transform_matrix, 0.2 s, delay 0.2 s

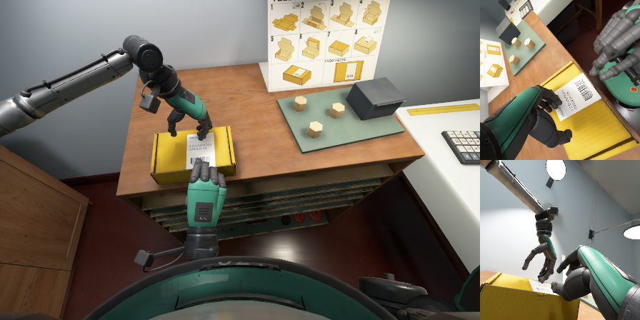R 340 100 936, 92 17 -37, 40 -23 89, 10, tips 15 29 125, 15 64 126, 7 44 74, -10 40 66, -22 39 60. L 456 144 923, -5 33 -94, -15 93 33, 55, tips 15 -14 124, 20 -85 126, 5 -82 126, -12 -80 122, -27 -83 109. Base. Head 0 54. Camera 98 0 1358, 53 0 -85, 0 -100 0
right matrix: -0.064 0.398 0.915 0.340 0.958 -0.231 0.168 0.100 0.278 0.888 -0.366 0.936; gripper: 0.010; thumb: 0.015 0.029 0.125; index: 0.015 0.064 0.126; middle: 0.007 0.044 0.074; ring: -0.010 0.040 0.066; little: -0.022 0.039 0.060
left matrix: -0.988 -0.148 -0.052 0.456 -0.157 0.931 0.330 0.144 0.000 0.334 -0.943 0.923; gripper: 0.055; thumb: 0.015 -0.014 0.124; index: 0.020 -0.085 0.126; middle: 0.005 -0.082 0.126; ring: -0.012 -0.080 0.122; little: -0.027 -0.083 0.109
base: 0.000 0.000 0.000
head: 0.000 0.949

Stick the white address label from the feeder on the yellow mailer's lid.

right matrix: -0.066 0.437 0.897 0.329 0.981 -0.134 0.137 0.043 0.180 0.890 -0.420 0.960; middle: 0.006 0.044 0.075; ring: -0.010 0.040 0.065; little: -0.021 0.040 0.059
left matrix: -0.988 -0.148 -0.048 0.409 -0.156 0.929 0.335 0.128 -0.005 0.338 -0.941 0.937; gripper: 0.053; thumb: 0.015 -0.013 0.125; index: 0.021 -0.081 0.125; middle: 0.004 -0.081 0.126
